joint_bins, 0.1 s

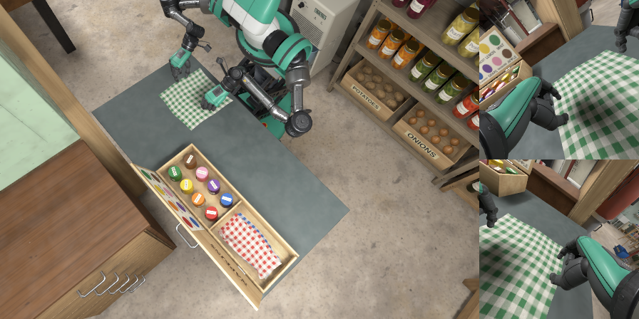R joints 75 57 -49 143 45 -91 73, 477 -112 58, 18 14 -97, 98 1 18, 21, tips 15 22 124, 15 72 125, 6 43 74, -10 40 66, -22 39 60. L joints 87 53 -66 141 42 -88 80, 474 71 39, 17 -15 -97, -98 6 -18, 21, tips 15 -22 124, 15 -72 126, 7 -44 74, -10 -40 66, -21 -39 59. Torso joints 112. Base. Camera 929 681 1264, -29 -24 -93, -73 68 5

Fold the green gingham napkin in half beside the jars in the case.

128 127 128 127 127 128 127 56 128 128 128 128 128 128 128 128 128 128 128 128 128 128 128 128 128 128 127 128 129 127 55 128 128 128 128 128 128 128 128 128 128 128 128 128 128 128 128 128 128 128
